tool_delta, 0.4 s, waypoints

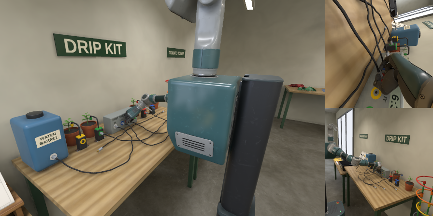R -247 469 1061, -52 81 28, -46 1 -89, 3, tips 19 34 106, 18 59 107, 7 46 63, -10 43 56, -22 42 51. Base. Camera 513, 0 31 95, 100 -2 0

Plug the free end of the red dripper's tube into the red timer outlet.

R494499502501496500497t502527482i505475481m500500500r500501499l500500500 B500500500
